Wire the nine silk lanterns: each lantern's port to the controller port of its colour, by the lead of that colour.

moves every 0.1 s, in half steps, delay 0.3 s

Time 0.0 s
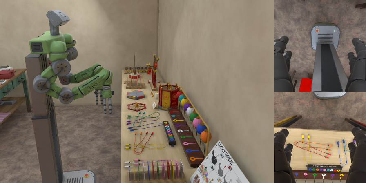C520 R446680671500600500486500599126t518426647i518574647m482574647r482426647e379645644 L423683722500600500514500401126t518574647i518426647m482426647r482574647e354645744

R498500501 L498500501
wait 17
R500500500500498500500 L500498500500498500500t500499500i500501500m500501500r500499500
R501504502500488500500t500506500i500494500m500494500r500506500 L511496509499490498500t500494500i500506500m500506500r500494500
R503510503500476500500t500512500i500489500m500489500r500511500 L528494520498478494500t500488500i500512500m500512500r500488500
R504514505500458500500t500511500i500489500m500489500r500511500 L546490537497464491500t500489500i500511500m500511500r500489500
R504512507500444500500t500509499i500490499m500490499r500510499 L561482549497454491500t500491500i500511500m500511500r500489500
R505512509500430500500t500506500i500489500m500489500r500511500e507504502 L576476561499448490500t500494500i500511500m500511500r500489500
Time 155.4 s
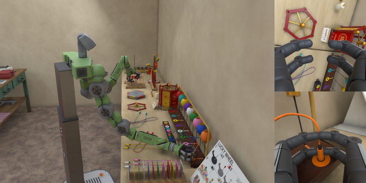C520 R596734600580498440440505420000t518493629i518504630m482510629r482489628e475706645 L495675828538586535584452526028t518522631i518478631m482478631r482522631e429674769

Rt500522482i500468469m500469474r500531475
Rt500514489i500478481m500477484r500523485
Rt500499497i500499495m500495496r500506497
Rt500490501i500514500m500507501r500494502
Rt500489501i500516500m500509501r500492502
R499500498t500490502i500515502m500509502r500492502
Rt500496501i500506501m500505501r500495501
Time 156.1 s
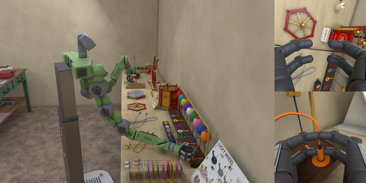C520 R596734600580498440440505420000t518492629i518504630m482511629r482489629e475706645 L495675829538586535584452526028t518522631i518478631m482478631r482522631e429674769

Rt500500501m500501500r500499500
R494496502t500501500m500499500
R479500507i500499500
R464504512501500502500m500499500
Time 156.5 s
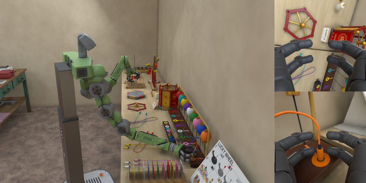C520 R596735600580498440440505420023t518480630i518519630m482520631r482481631e475706645 L495675828538586535584452526028t518522631i518478631m482478631r482522631e429674769

R451500517
R444488521
R441478520
R447468518
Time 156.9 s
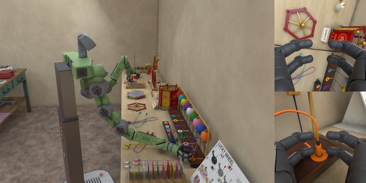C520 R592735601580499440440505420022t518481631i518519630m482519631r482481631e470707646 L495676828538586535584452526028t518522631i518478631m482478631r482522631e429674769

R456458515
R468454511
R483470506
hold
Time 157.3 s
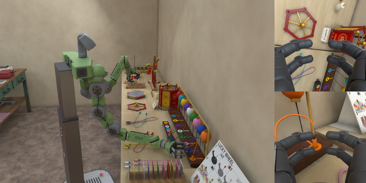C520 R581731606580499440441505420021t518481631i518519630m482519631r482481631e456711648 L495675828538586535584452526028t518522631i518478631m482478631r482522631e429674769

hold
hold
R499480509504498501500
R499460522508498504500
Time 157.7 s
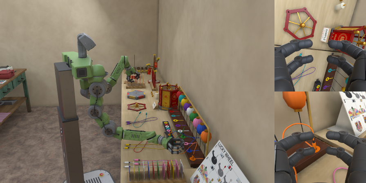C520 R576725607580499440440505420021t518481631i518519630m482519631r482481631e451711648 L495676829538586535584452526028t518522631i518478631m482478631r482522631e429674769

R506450549516496509500
R511454576524494515500
R511462606530490519500
R507472625529488522500
